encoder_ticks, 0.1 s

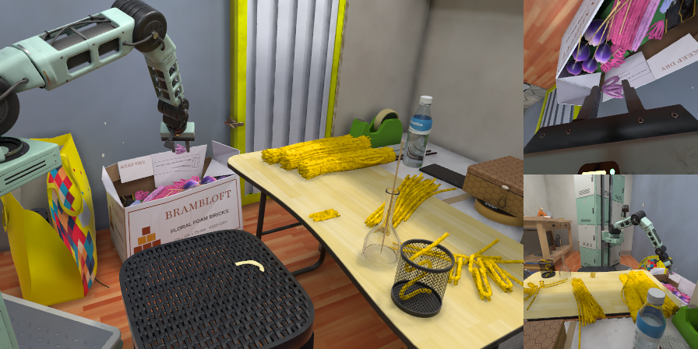R joints 23 68 23 84 -11 5 -30, 892 -157 420, 49 20 -85, -38 93 0, 40. Torso joints 335. Camera -287 -819 956, 86 26 -43, 30 -95 3
2306,2818,2306,3005,1923,2101,1707,40,335

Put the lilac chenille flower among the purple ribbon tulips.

2301,2909,2354,2933,1872,2121,1644,37,335
